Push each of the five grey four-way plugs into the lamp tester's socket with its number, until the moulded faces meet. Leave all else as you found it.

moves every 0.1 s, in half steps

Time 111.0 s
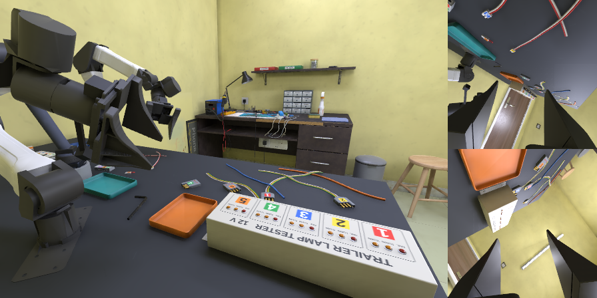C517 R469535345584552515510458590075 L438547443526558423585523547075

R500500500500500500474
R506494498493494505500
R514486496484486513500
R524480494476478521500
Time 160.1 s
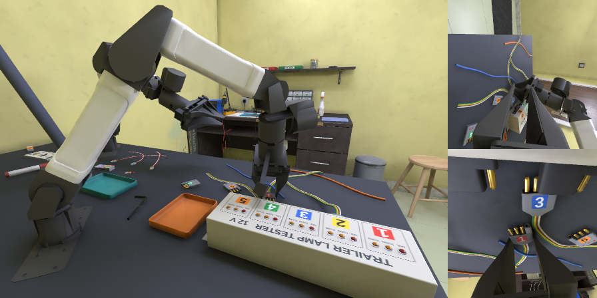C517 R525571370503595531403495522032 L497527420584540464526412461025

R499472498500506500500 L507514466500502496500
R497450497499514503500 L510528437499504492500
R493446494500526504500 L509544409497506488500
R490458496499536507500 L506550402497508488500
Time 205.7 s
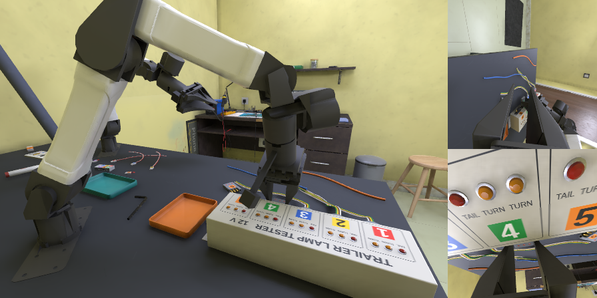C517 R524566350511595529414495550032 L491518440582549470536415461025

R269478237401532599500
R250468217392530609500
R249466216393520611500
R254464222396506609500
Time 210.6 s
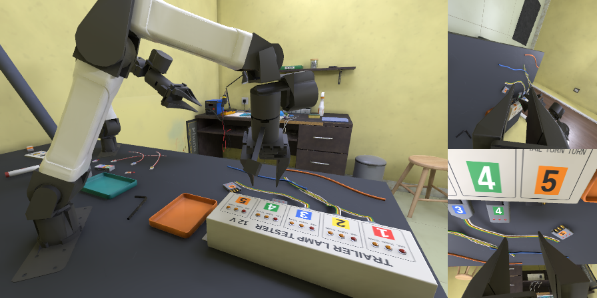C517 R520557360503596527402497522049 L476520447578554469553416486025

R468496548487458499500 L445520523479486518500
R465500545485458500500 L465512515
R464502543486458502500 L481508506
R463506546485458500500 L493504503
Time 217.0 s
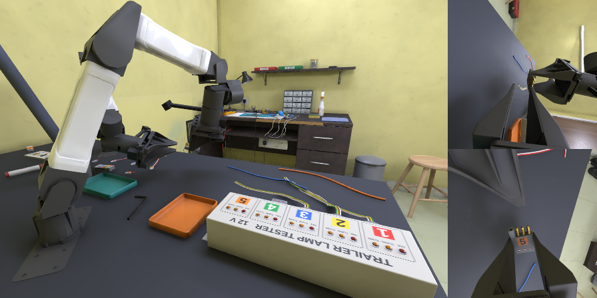C517 R472551415477595522505479598032 L458549416596528504528407477025

hold
L499502498503498501500
L511494491502496504500
L527482482502492504500
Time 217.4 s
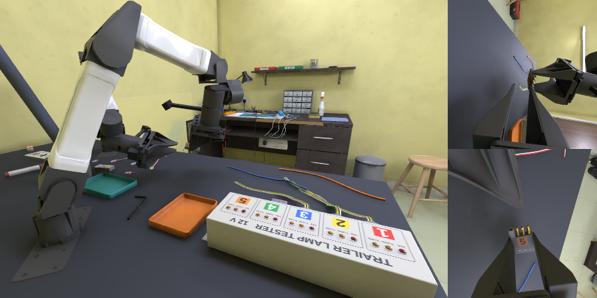C517 R472551415477595522505479598032 L458549416596529505529407476025

L541482478500494504500
L548490486
L549502497
L541508500
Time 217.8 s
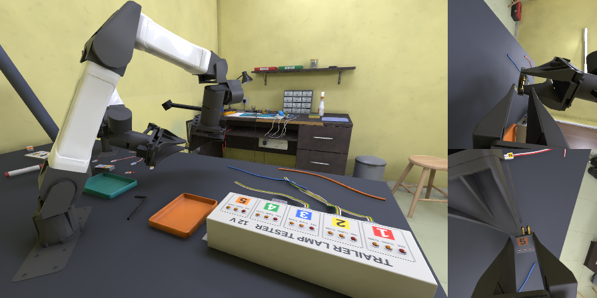C517 R472551415477595522505479598032 L467546413595530508531408477025

L531510502500500500500
L523508503
L516504502
hold
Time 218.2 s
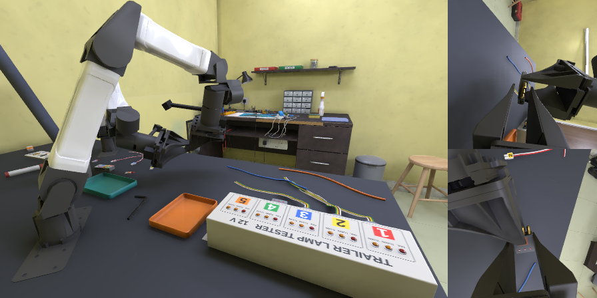C517 R472551415477595522505479598032 L471548414595530508531408477025

hold
hold
L504500498500500500475
hold
hold
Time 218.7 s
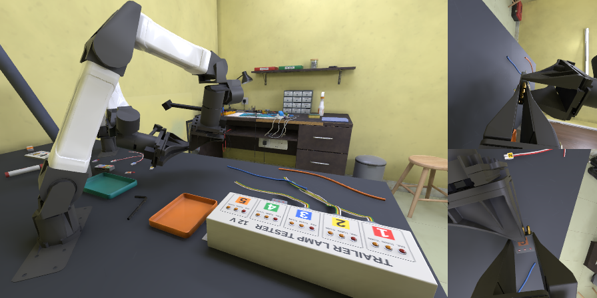C517 R472551415477595522505479598032 L471547414595530508531408477009

hold
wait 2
R497494503502500499526
hold
hold
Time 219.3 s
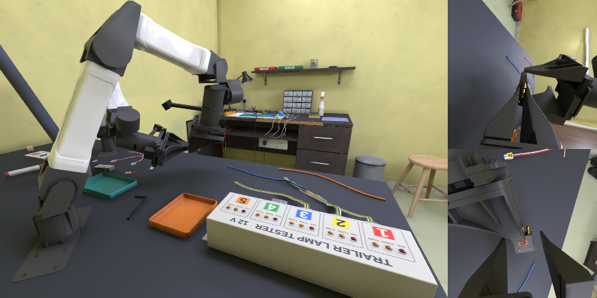C517 R472551415478595522505479598058 L471547414595530508531408477009

hold
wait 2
R515476494500500496500
R533456486501500491500 L504500498497500499500
R537446484502498490500 L504500498480494498500
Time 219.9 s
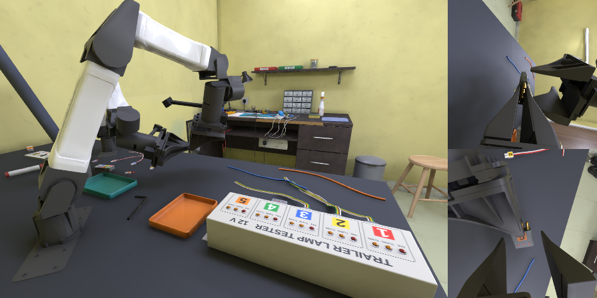C517 R474549415479595522505479598058 L471547414595530508531408477009

R531454485501500491500 L504502498457486496500
R517474488 L504500498432478494500
R508488494499500498500 L502498499412472492500
L502494499396468490500
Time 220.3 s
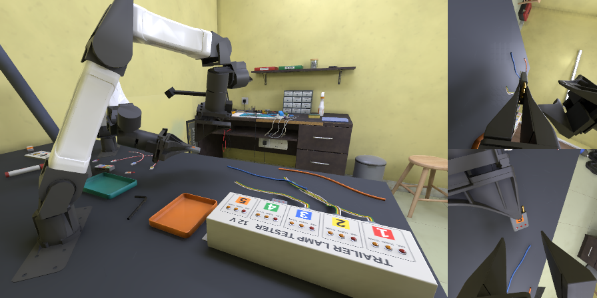C517 R479541413483596522504478597058 L471549414595531508529406518009

R504500498 L502490499387464489500
L504488498382464487500
L504488498380462488500
L501490502382464489500
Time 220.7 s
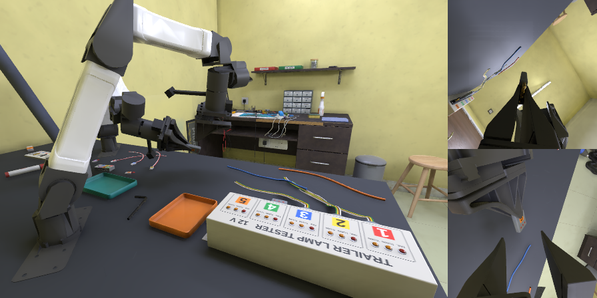C517 R479541413483596523504478597058 L471548414595530508511444582009

L499494503385464490500
L499498503383464491500
L500498500383462491500
L500496500382462489500
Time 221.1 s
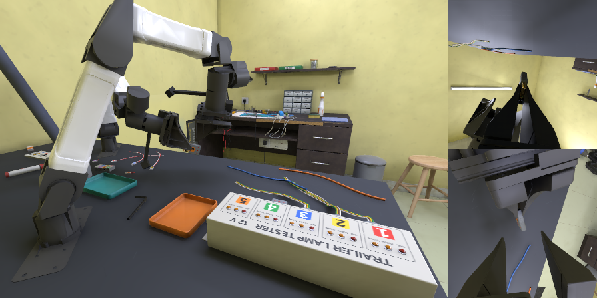C517 R479541413483596523504478597058 L471548414595531508487516598009

L502492499384464488500
L502492499384464488500
L503492501389466489500
L503492501405470491500
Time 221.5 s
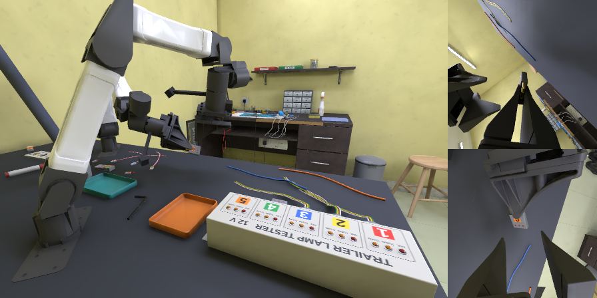C517 R479541413483596523504478597058 L471548414595530508471578556009

L503492501427478492500
L502492499455486495500
hold
hold
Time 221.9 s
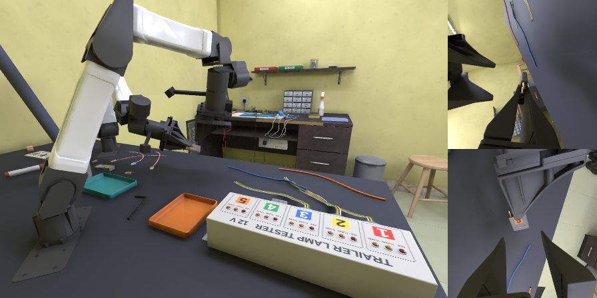C517 R479541413483596523504478597058 L471547414595530507469592524009

hold
R491514504502496499500
R481526510504494498500
R476536510
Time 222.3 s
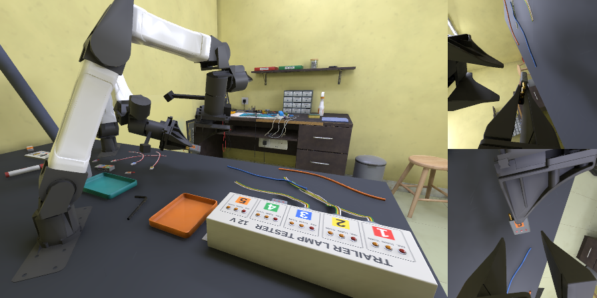C517 R477543413483596523502477597058 L471547414595530508469592523009

R478536509502496499500
R482536510500496500500
R487536510499498503500
R492530508
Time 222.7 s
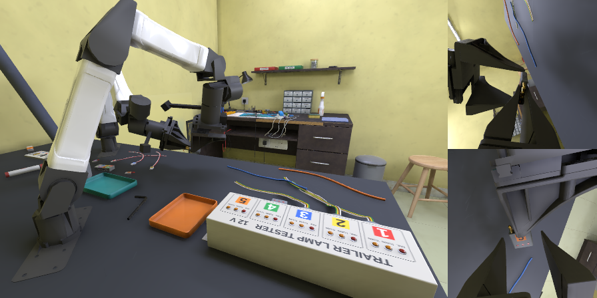C517 R474551415482596523500477597058 L471547414595530508469592523009

R495526504
hold
R496512502
R496508502
hold
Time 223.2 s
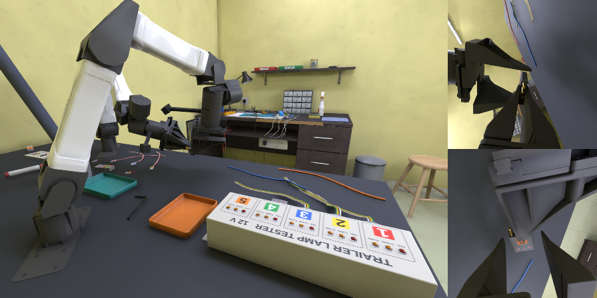C517 R474553415483596523500477597058 L471547414595530508469592523009

R496508502498500501460
R496508502498500501460
R496506502499500503460
R496506502499500503490
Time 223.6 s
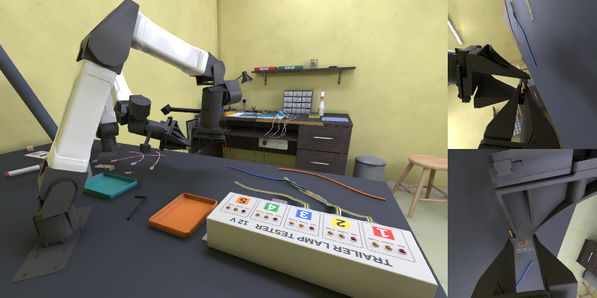C517 R474553415483596523500477597032 L471547414595530508469592523009

R496506502499500503490
R498504501499500503490
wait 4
L501502502500500500516
hold
hold
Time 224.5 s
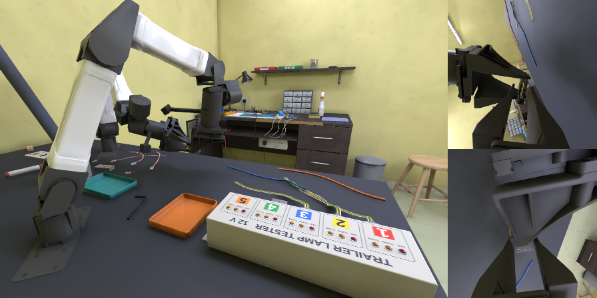C517 R474553415483596522500477597032 L471547414595530508469592523025

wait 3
R515512500500498500500 L475494498
R535518496500494500500 L451484497
R550520479502484495500 L426470510501500502500
R558518458503474488500 L414460523
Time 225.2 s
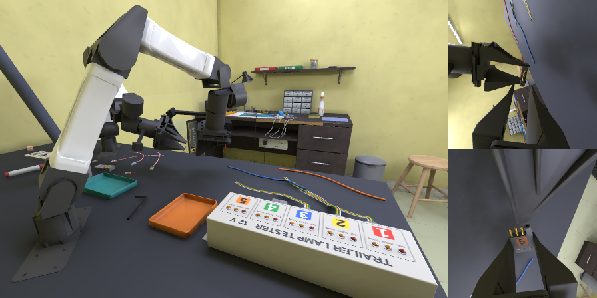C517 R478555415482596522497477597032 L466546413595530508469592523025

R562518441506466482500 L410454538
R562520437505462481500 L419456545499500503500
R561522433503462481500 L457458536493506509500
R556522428501460482500 L493460520489512515500
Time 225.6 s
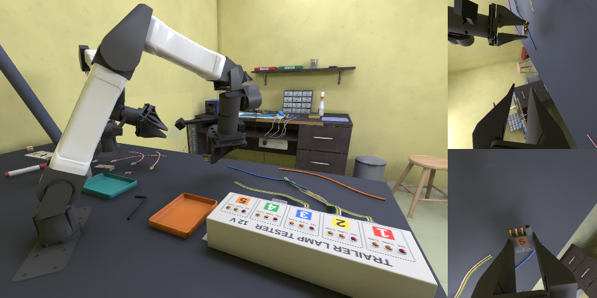C517 R490559403489597521471476593032 L450536420594533506467592522025

R554520427499460483500 L507476506
R552516428499460483500 L504488500494506507500
R552516428497460484500
R553516425498460486500 L501494502498500501500
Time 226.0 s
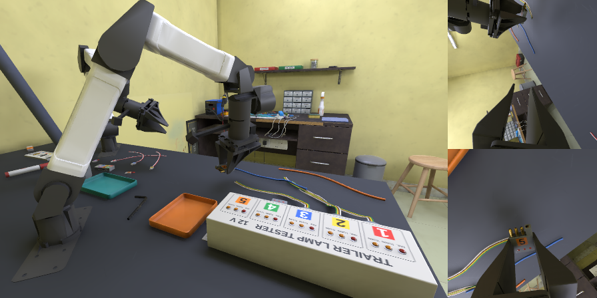C517 R500562390495598519445481581032 L451533421592538499463591520025

R551516420496460486500
R549516416496460486500
R549516421496462486500
R547516428495464487500
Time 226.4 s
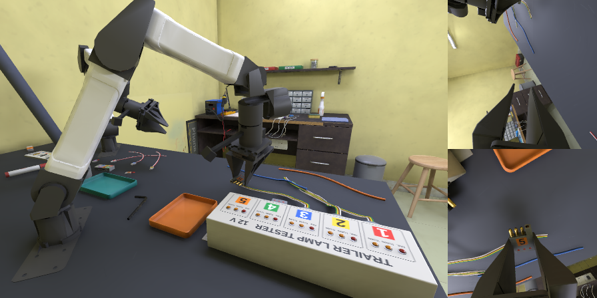C517 R508564377499599517427488567032 L451533421592539500462590521025

R540512435495468487500
R530508444493472490500
R519502453497478493500
R512494462499486494500
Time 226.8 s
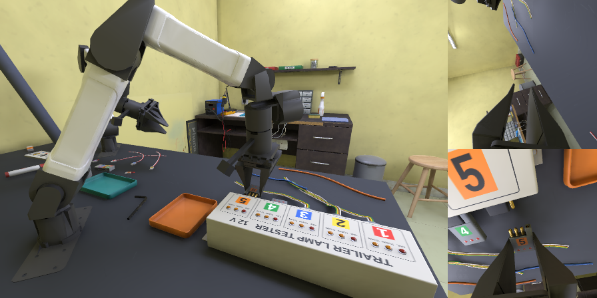C517 R515566364503599514413496550032 L451533421592539500462590521025

R503494471500492496500
R498496481
R496498491
R498496496501500497500
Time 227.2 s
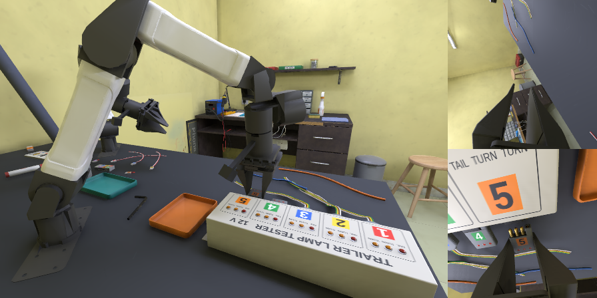C517 R515566360504599514412497547032 L451533421592539500462590521025

R501496497
hold
hold
R500496496499500498500
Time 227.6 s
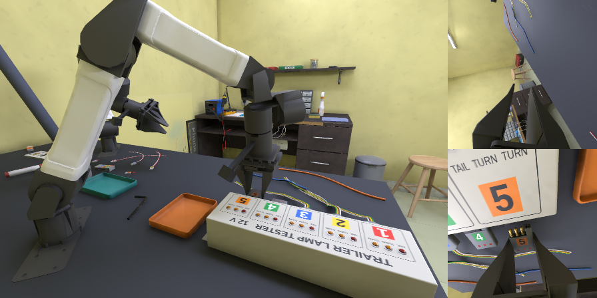C517 R515566360504599514412497547032 L451533421592539500462590521025

R499496492
R497498488497500499500
R496498486
R495498489
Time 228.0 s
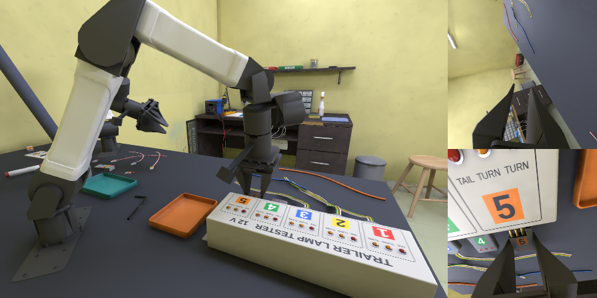C517 R514566358504599513412498547032 L451533421592539500462590521025

R496496491
hold
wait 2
R480496467489506509500
R460498441478510516500
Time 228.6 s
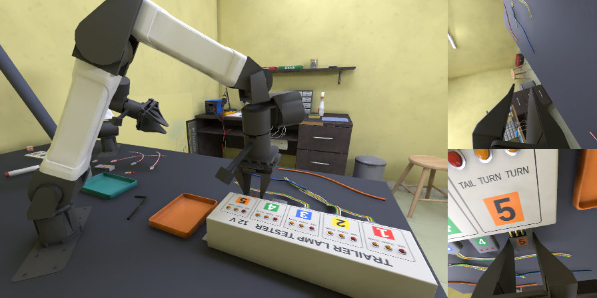C517 R514566358504599512412498548032 L451533421592539500462590521025

R440496415469514524500
R421494390459516532500
R401490368448518542500
R383482348439518550500
